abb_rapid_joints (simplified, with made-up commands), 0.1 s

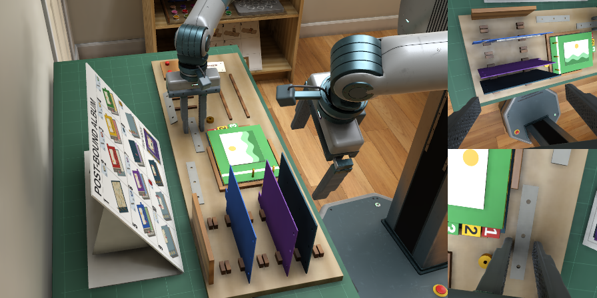R joints 74 26 -85 84 -104 86 -27, 666 -135 30, 0 0 -100, 100 -9 0, 31. L joints -43 130 37 97 -42 67 -162, 585 327 304, -3 -36 -93, -8 -93 36, 128. Torso joints 753. Base. Camera 959 926 924, -25 -71 -66, -95 31 3
T_ROB_R: MoveAbsJ [74.3,26.5,-85.5,84.1,-104.0,85.9,-27.0], v10, fine, tool0;
T_ROB_R: g_MoveTo 31.0;
T_ROB_L: MoveAbsJ [-43.2,130.0,37.3,96.9,-42.4,67.0,-162.1], v10, fine, tool0;
T_ROB_L: g_MoveTo 128.0;
Set_torso [753.0];
Set_base [0.0,0.0,0.0];

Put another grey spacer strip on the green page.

T_ROB_R: MoveAbsJ [74.2,26.3,-85.5,83.8,-104.0,85.9,-27.1], v20, fine, tool0;
T_ROB_R: g_MoveTo 0.0;
